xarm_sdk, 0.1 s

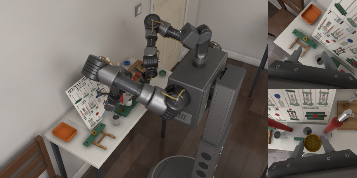R 447 -50 142, 46 13 -88, 27 -96 0, 56. L 475 241 182, 39 19 -90, 44 -90 0, 68. Base. Camera -260 1092 1322, 40 -64 -66, -85 -53 -1
right.set_servo_cartesian([446.7, -50.0, 142.3, -180.0, -28.5, 15.6])
right.set_gripper_position(432)
left.set_servo_cartesian([475.4, 241.1, 182.5, 180.0, -25.9, 25.9])
left.set_gripper_position(525)
base.move(0.0, 0.0, 0.0)

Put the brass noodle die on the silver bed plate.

right.set_servo_cartesian([466.5, -30.2, 144.2, -180.0, -28.5, 12.1])
right.set_gripper_position(335)
left.set_servo_cartesian([475.8, 240.5, 182.4, 179.9, -25.9, 25.9])
